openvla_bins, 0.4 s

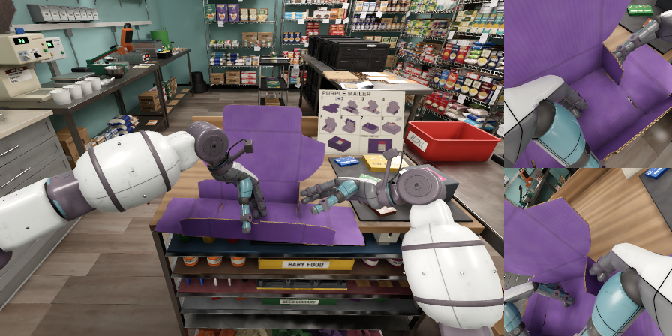R 161 91 671, -93 36 7, 2 -13 99, 119, tips 22 -14 152, 29 132 153, 6 131 154. L 5 136 676, 24 97 3, -33 11 -94, 111, tips 25 12 153, 30 -125 155, 7 -114 154. Base. Head 0 31. Camera 515, 0 -86 -52

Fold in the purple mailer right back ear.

129 133 121 129 134 121 255 128 128 128 129 127 128 128 128 128 128 126 131 124 134 133 231 128 128 128 128 128 128 128 128 128 128 128 128 128 128
